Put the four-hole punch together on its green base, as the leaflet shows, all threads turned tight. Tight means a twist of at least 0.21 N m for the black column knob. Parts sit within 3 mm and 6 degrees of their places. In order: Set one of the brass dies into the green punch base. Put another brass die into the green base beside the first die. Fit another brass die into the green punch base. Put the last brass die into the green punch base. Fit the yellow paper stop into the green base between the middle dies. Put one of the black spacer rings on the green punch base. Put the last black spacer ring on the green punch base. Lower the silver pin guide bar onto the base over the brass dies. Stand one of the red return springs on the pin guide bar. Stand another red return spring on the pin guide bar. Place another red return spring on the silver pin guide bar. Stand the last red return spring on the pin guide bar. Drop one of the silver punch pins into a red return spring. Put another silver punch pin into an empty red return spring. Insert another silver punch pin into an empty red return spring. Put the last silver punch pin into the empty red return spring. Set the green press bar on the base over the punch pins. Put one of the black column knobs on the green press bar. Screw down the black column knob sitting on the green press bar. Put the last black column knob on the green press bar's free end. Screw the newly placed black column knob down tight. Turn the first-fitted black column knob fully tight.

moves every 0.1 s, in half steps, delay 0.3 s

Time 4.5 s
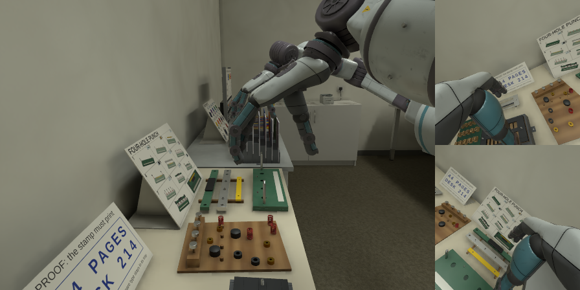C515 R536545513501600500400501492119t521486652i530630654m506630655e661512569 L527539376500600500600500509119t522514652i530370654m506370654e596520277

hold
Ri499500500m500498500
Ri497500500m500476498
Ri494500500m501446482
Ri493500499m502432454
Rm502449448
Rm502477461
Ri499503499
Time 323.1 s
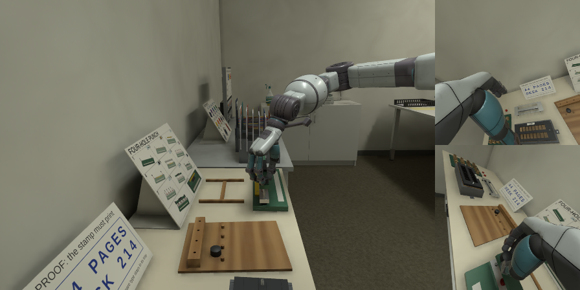C515 R538592471501600500417501444021t522537653i534579654m509579654e638514566 L529474351500600500598500521119t522514652i530370654m506370654e611473272

R497500500501584501500t501513497i499495499e449512473
R497500500501594501500
R497500500501602499500e411518445
R497500500501604499500
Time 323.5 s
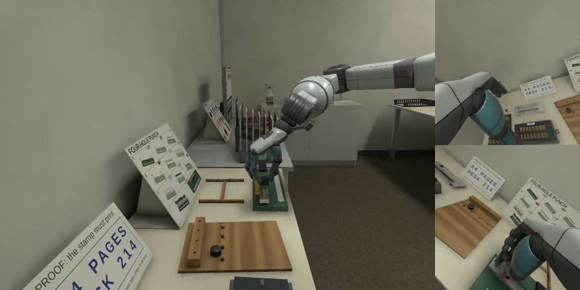C515 R538592471500600499400500498021t521536653i533579654m509577654e634517564 L529474352500600500598500521119t522514652i530370654m506370654e611473272

R497500500503604497500t502512497m500498500e402520428
R497500500504604498500t502511497i500497499
R497498500506578497500t501505499i500499500m500499500
R499500501504538496500t501500500i500501500m500500499
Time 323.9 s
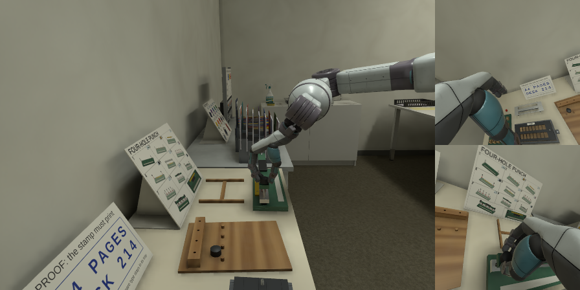C515 R538592470500600498418501558021t520536653i533578654m508577653e619521555 L529474351500600499598500521119t522514652i530370654m506370654e611472271

R499500501503510497500m500500499
Rt502500500i500502500m500501500
Rt501500500
Rt501500500i500502500m500502500
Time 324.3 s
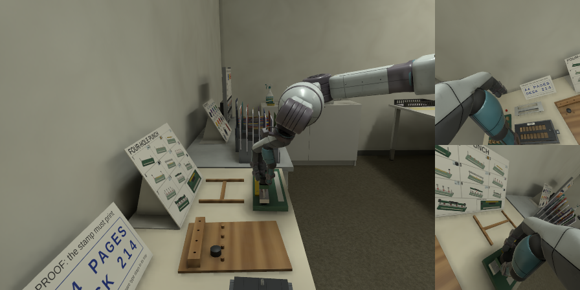C515 R538592471499600499460500592024t519534653i533578654m508577654e606525544 L529474351500600500598500521119t522514652i530370654m506370654e611473272

Rt501496500i500505500m500506500
Rt502495499i500506500m500507500
Rm500506500
Rt501499500m500504501
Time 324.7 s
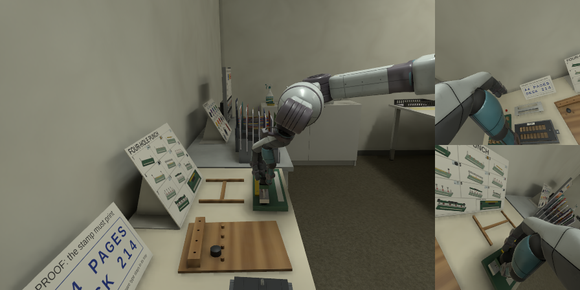C515 R538591471499600500460500592026t520532654i533580654m508578654e606525544 L529474352500600500598500521119t522514652i530370654m506370654e611473272

Ri500502500
hold
hold
R500500500500458500500e529480531
R500500500500416500500
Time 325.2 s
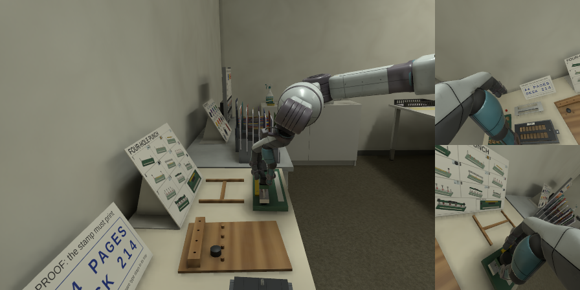C515 R538591471500600500460500592037t521529653i533586654m509586655e606525544 L529474352500600500598500521119t522514652i530370654m506370654e611473272

R502498504500398500500
R504498504499398501500e595472572
R503498503499396501500
R500498500499398501500
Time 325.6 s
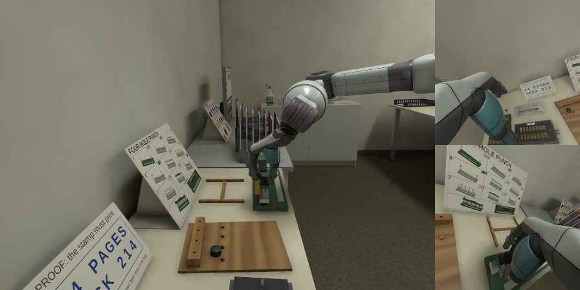C515 R538592470501600501429500570037t521529653i533587654m508587655e611522549 L528475351500600500598500521119t522514652i530370654m506370654e611473272

R500500500497406503500
R500498503496416502500
R500498503496422502500e543480522
R499498501497430500500
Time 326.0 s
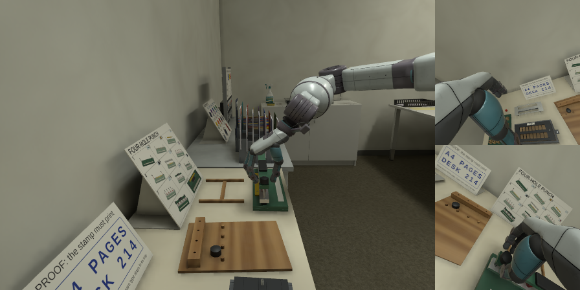C515 R538592470501600502400501504037t521529653i533587654m508587655e628518561 L529474352500600500598500521119t522514652i530370654m506370654e611473272

R499498501497436500500e513484507
R500500500497438500500
R499498501497438500500
R500500500499440499500
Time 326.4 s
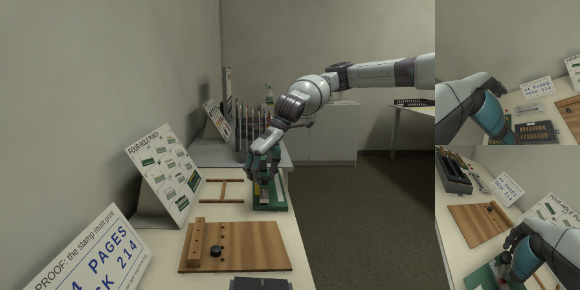C515 R538592471500600502412501452037t521529653i533587654m508587655e637514565 L529474352500600500598500521119t522514652i530370654m506370654e611473271

R497500500499440499500
R497500500499436499500e466500484
R500500500499430499500
R499498499500426497500
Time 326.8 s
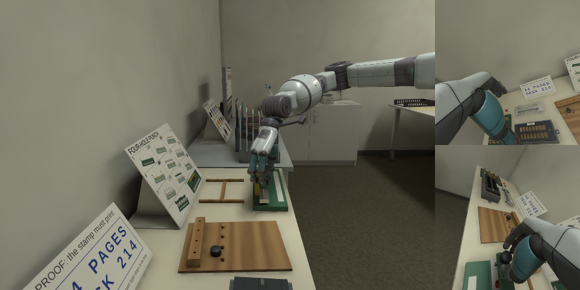C515 R538592471499600501441500419037t521529653i533587654m508587655e636514565 L529474352500600500598500521119t522514652i530370654m506370654e611473271

R499500499501416499500
R499502499501404499500
R499502499501398499500e413508441
R500500497503402497500
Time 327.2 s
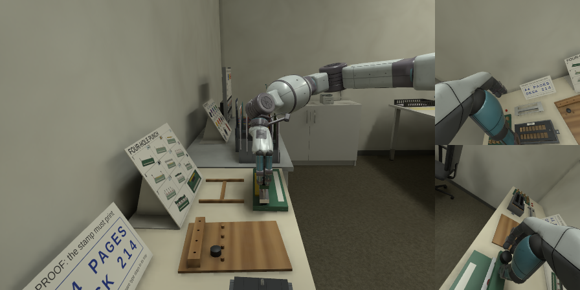C515 R538591471499600500489500401037t521529653i533587654m508587655e628515561 L529474352500600500598500521119t522514652i530370654m506370654e611473272

R500498497503434497500
hold
hold
R501498501501500499500t500503500m501498500
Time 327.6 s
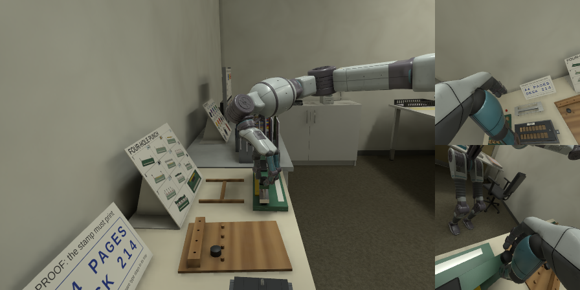C515 R538592471499600499555500416037t521529653i533587654m508587655e613517551 L529474352500600499598500521119t522514652i530370654m506370654e611473272

Rt500506500i500496501m501495500
Rt500506500i500493501
Rt500505500i500496500m500495500
R500500500t500504500i500495500m500496500
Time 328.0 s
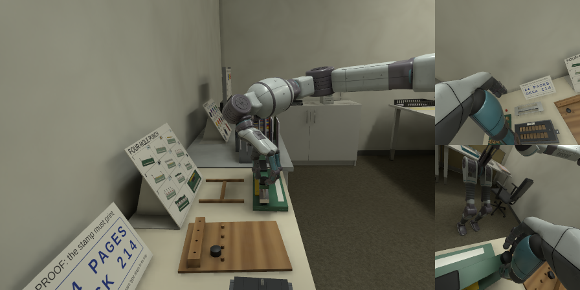C515 R538591471500600500559500419036t522530653i533587654m509586655e610518548 L529474352500600499598500521119t522514652i530370654m506370654e611473272

Rt500503499i500497499m500498499
Rt500507498i500495499m499497499
Rt501512497i499494498m499495498
R500500500500504500500t501513497m499494498
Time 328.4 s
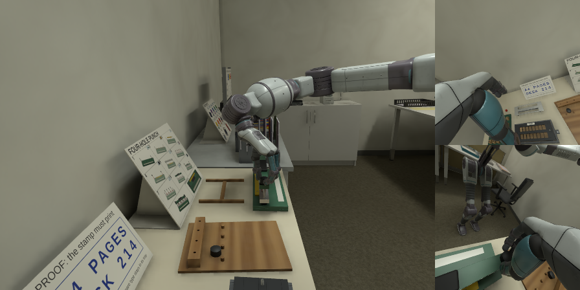C515 R538592471500600500559500419025t522535654i533581655m509580655e609518548 L529474351500600500598500521119t522514652i530370654m506370654e611473272

R500500500500536500500t501513497i499493499m500494498
R500500500500576500500m500494498e559492545
R501498501499598501500i499493498
R501498501497602503500t501511497i499494498
R501498501496592502500t501509498m500496499e575484547
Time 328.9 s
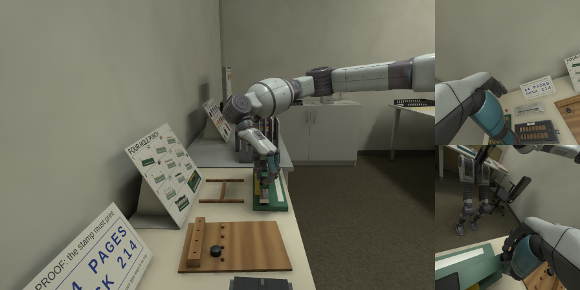C515 R538592471500600501551501414021t521537653i533579654m509579654e612518550 L529474351500600500598500521119t522514652i530370654m506370654e611473272

R500498500496580502500t501508498i499496499
R500498500497574503500t502507498
R500498500497568503500t501507498m500497499
R500498500497562503500
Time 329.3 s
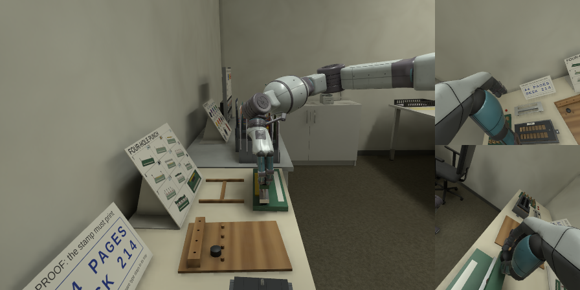C515 R538592471501600501484501401021t521538653i534579655m509579654e627515560 L529474352500600500598500521119t522514652i530370654m506370654e611473272

R500498500499560501500
R500500500500562500500t501508498
R499500499500562500500t501509498
R499498499500564503500
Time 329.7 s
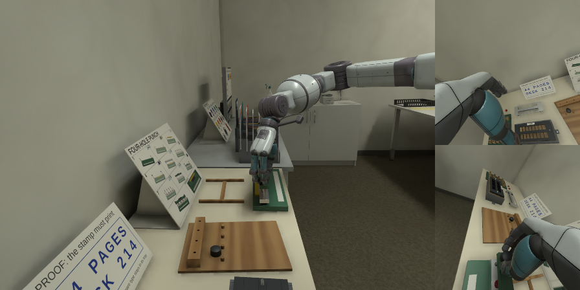C515 R538592471500600500438501421022t522537653i534579655m509579654e636513565 L529474352500600500598500521119t522514652i530370654m506370654e611473272

R497498500500566503500
R497498500499572501500m500497499
R497498500500576500500e461510480
R497500500501584501500
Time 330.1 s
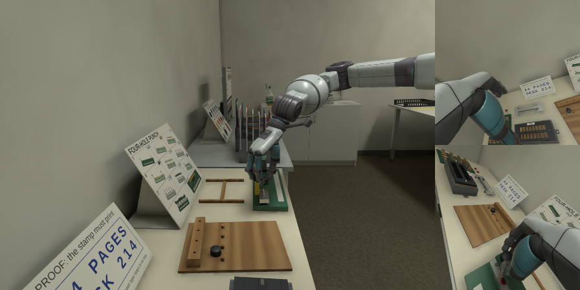C515 R538592471501600500410501457022t522537653i534579655m509579654e637514565 L529474351500600500598500521119t522514652i530370654m506370654e611473272

R497500500501596501500e424512458
R497500500501602499500t501509498m500498499
R497500500503602497500t501508498m500499499
R497500500503602497500i500497499e404522427
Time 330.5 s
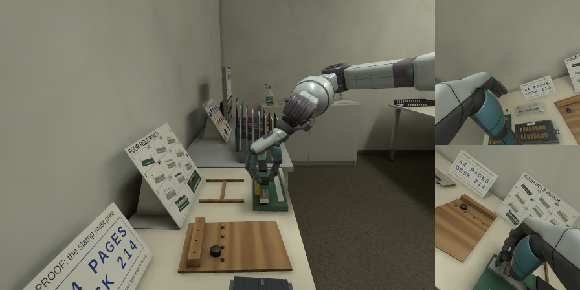C515 R538592471500600499401500510022t521536653i534578655m509578654e631516562 L529474352500600499598500521119t522514652i530370654m506370654e611472271

R497500500503600497500t501507499i500498500
R499500501504570498500t501503500i500499500
R500500500506530497500t501500500i500501500m500500501
hold
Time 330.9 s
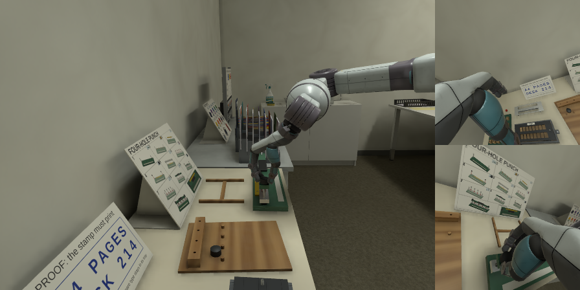C515 R538592470499600498433501575022t520535653i533578654m509578654e613521551 L529474351500600499598500521119t522514652i530370654m506370654e611473272

Rt502500500i500502500m500501500
R500500500501500499500t501500499i500502500m500502499
Rt501498499i500503500m500503499
Rt501495499i500507500m500507500
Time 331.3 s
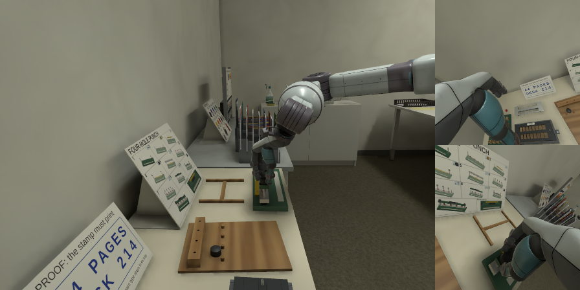C515 R538591471499600500460500592025t520533654i534578654m509578654e606524544 L529474351500600500598500521119t522514652i530370654m506370654e611473272

Rt501494500
Rt501498500i500505500m500505501
R501502501500498500500
R500502500500464500500e525486524
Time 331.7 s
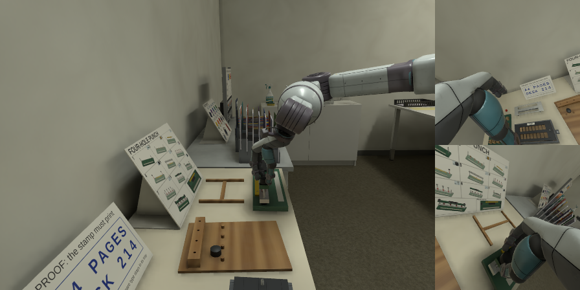C515 R538591471499600500460499592030t521531653i534581654m509581654e605524544 L529474351500600500598500521119t522514652i530370654m506370654e611473272

R500500500500418500500
R501498501500392500500e589468575
R504498504500386500500
R503496503499392501500
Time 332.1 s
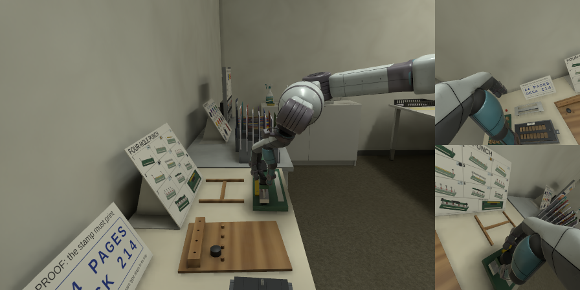C515 R538592470500600500451500587037t522529653i534586654m509586654e607523545 L529474351500600500598500521119t522514652i530370654m506370654e611473272

R501498501496398502500
R500498500496408502500e574480541
R500500500496420502500
R500498500496426502500e536480518
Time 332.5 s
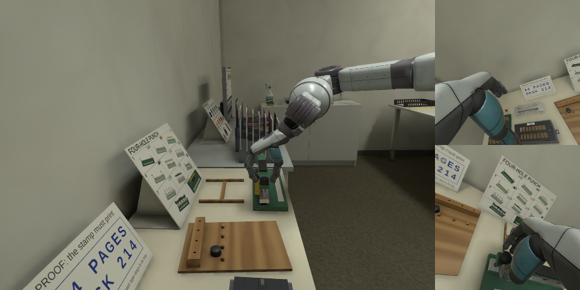C515 R538592471501600502404500528037t522529653i534586654m509586654e625518559 L529474352500600500598500521119t522514652i530370654m506370654e611473271

R500500503497430500500
R497498503497436500500
R499500501497440500500
R500500500499440499500
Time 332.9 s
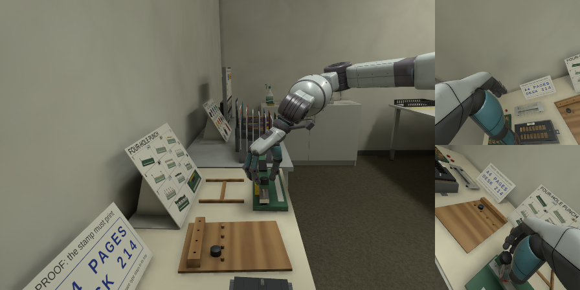C515 R538592470500600502404501474037t522529653i534586654m509586654e636514565 L529474351500600500598500521119t522514652i530370654m506370654e611473271

R499498499499438499500e484498493
R499498499499438499500
R497500500499436499500
R499500499499434499500e467526482
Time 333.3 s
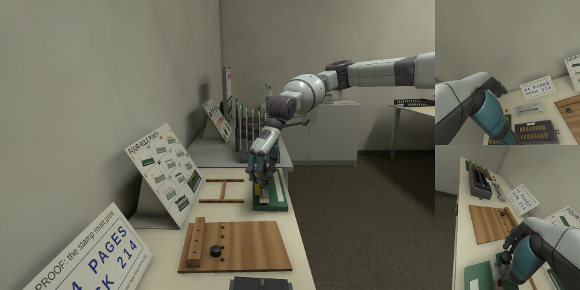C515 R538592471500600501429501429037t522529653i534586654m509586654e637513565 L529474352500600500598500521119t522514652i530370654m506370654e611473272

R499500499499424499500
R500502500500414497500
R499500499501404499500
R500500497501394499500e410516438
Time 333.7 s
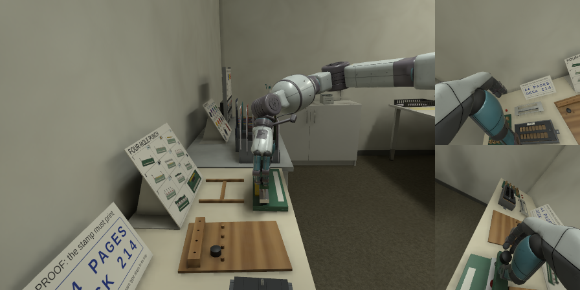C515 R538591471499600501469500405037t522529653i534586654m509586654e631515562 L529474351500600499598500521119t522514652i530370654m506370654e611473271

R498498496503408497500
R498498496503450497500
R500498500503484497500
hold
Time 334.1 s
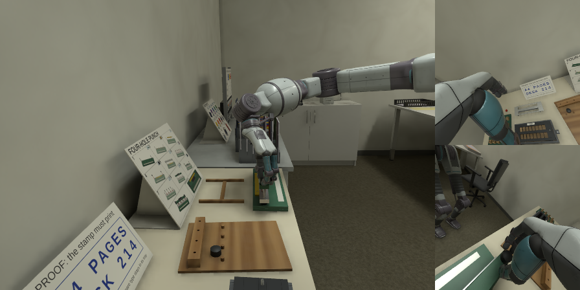C515 R538592471498600499536500407037t522529653i534586654m509586654e617520554 L529474352500600499598500521119t522514652i530370654m506370654e611473272

Rt500502500i500498500m500497500
Rt500504500i500496500m500495500
Ri500496500m500495500
Rt500504500i500496500m500495500
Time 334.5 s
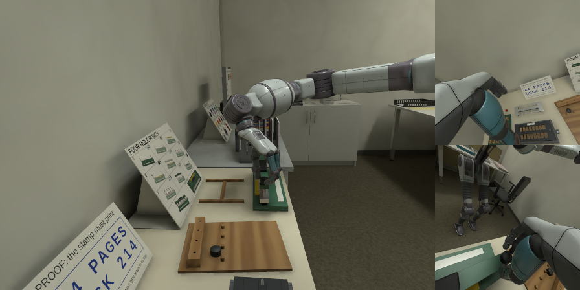C515 R538592471500600500556500417037t522529653i534586654m509586654e611520549 L529474351500600500598500521119t522514652i530370654m506370654e611473272

Ri500496500m500496500
R500500500t500503500i500496500
Rt499503500m500500499
Rt499503500i500501500
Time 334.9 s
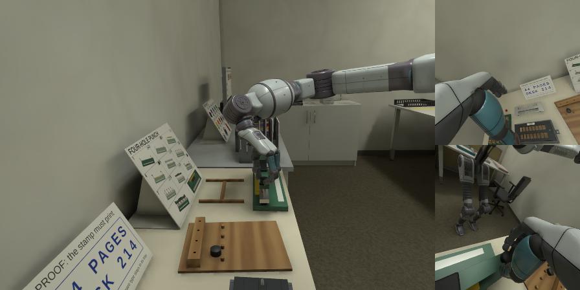C515 R538592471500600500556500417029t522533653i534582654m509581655e611520549 L529474351500600500598500521119t522514652i530370654m506370654e611473272

Rt500501500i500499500m500498499
Rt501505499i499496499m500494499
Rt501510497i499492498m499492498
Rt501511497m499492498
R500500500500522500500t501512497i499492498m499492497
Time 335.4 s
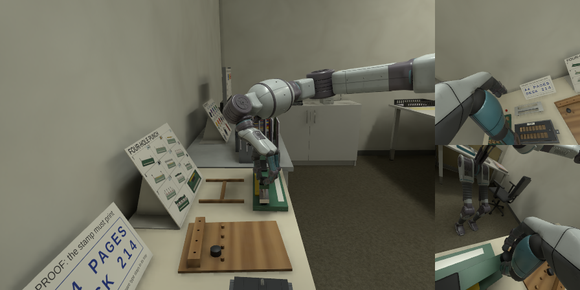C515 R538592471500600500556500417024t521536653i534580655m509580654e611520549 L529474352500600500598500521119t522514652i530370654m506370654e611473272

R500500500500564500500i499493498e555492541
R501500501499596501500m500493498
R500498503497602503500e582480556
R500498503496596502500
R500498500496584502500
